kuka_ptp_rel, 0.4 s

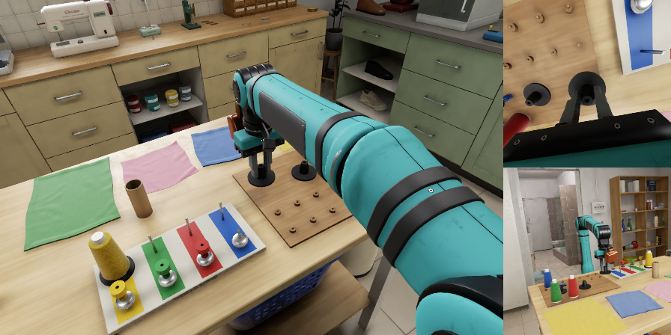R joints 26 -11 110 0 81 -8, 491 -207 91, 0 -1 -100, 31 95 -1, 25. Camera 68 211 579, 58 -53 -63, -71 -71 -6

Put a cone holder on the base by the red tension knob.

PTP_REL {A1 -13.69, A2 -1.98, A3 -1.00, A4 -0.01, A5 2.89, A6 8.91}
GRIP(15.5)
